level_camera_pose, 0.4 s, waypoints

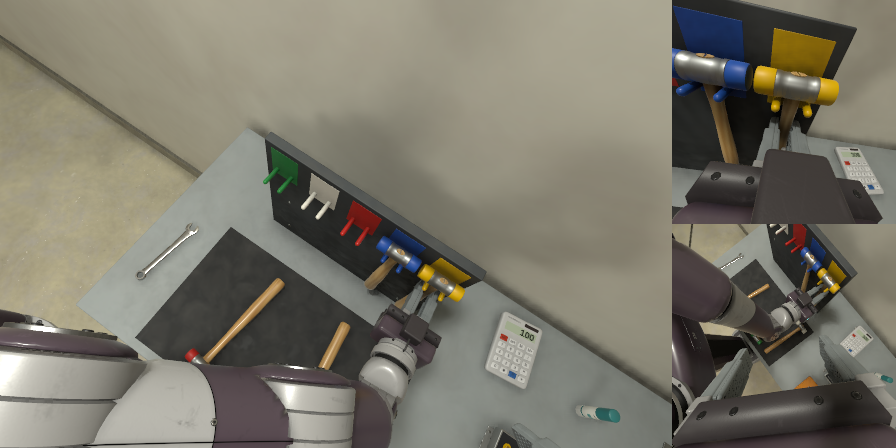R 184 385 -92, -19 90 39, 88 -3 48, 94. L 232 626 125, 53 25 81, 83 0 -55, 16. Camera 859, 11 93 36, 99 -11 0
R546596227481590539588497548094 L558657281553525581583500445016

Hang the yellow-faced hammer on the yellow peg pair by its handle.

L558657281553526580583501444050
